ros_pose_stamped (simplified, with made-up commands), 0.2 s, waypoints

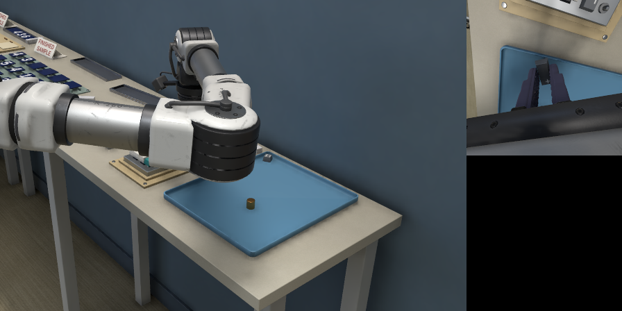R 655 137 75, 0 0 -100, 74 67 0, 17. Base. Camera 225 -798 593, 43 78 -45, 88 -47 3
pose: {position: {x: 0.6549, y: 0.1374, z: 0.0747}, orientation: {x: -0.408, y: -0.913, z: -0.001, w: 0.000}}
gripper: {position: 0.0168}
base: {forward: 0.0000, left: 0.0000, turn_left: 0.000}

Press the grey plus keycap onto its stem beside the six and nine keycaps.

pose: {position: {x: 0.6473, y: 0.1757, z: 0.0747}, orientation: {x: -0.201, y: -0.980, z: -0.004, w: -0.003}}
gripper: {position: 0.0131}
base: {forward: 0.0001, left: 0.0001, turn_left: 0.000}
